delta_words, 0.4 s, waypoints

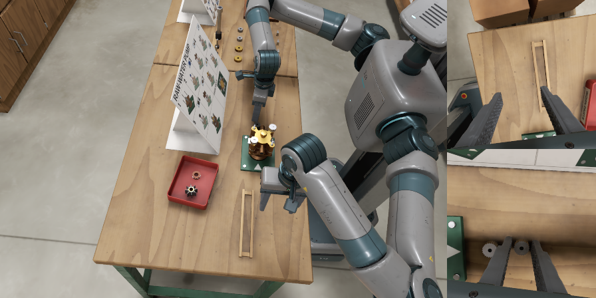R 179 928 787, 0 100 0, 19 0 98, 34. L 188 773 336, 0 100 0, -100 0 8, 67. Base. Camera 944, 5 83 55, 100 -6 0

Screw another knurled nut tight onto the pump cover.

R left 1 close 34 B500500500
